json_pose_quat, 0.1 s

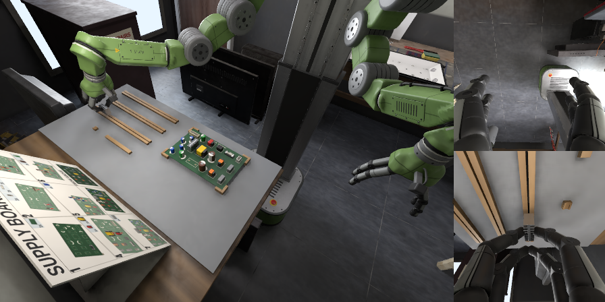R 571 -559 72, 0 -42 -91, 100 0 0, 10, tips 19 -13 146, 18 13 145, -18 3 146, -18 -7 146. L 370 378 118, 0 0 -100, 0 -100 0, 126, tips 18 74 147, 18 -74 147, -18 -74 147, -18 74 147. Base. Camera 844 175 579, -56 -33 -76, -57 82 5
{"right": {"position": [0.571, -0.559, 0.072], "rotation": [0.153, 0.691, 0.691, -0.151], "gripper": 0.010, "thumb": [0.019, -0.013, 0.146], "index": [0.018, 0.013, 0.145], "middle": [-0.018, 0.003, 0.146], "ring": [-0.018, -0.007, 0.146]}, "left": {"position": [0.370, 0.378, 0.118], "rotation": [0.001, -1.000, 0.000, 0.001], "gripper": 0.126, "thumb": [0.018, 0.074, 0.147], "index": [0.018, -0.074, 0.147], "middle": [-0.018, -0.074, 0.147], "ring": [-0.018, 0.074, 0.147]}, "base": [0.000, 0.000, 0.000]}

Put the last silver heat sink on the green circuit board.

{"right": {"position": [0.570, -0.528, 0.094], "rotation": [0.152, 0.691, 0.691, -0.151], "gripper": 0.000, "thumb": [0.019, 0.008, 0.135], "index": [0.018, -0.016, 0.129], "middle": [-0.018, -0.027, 0.125], "ring": [-0.018, 0.023, 0.127]}}
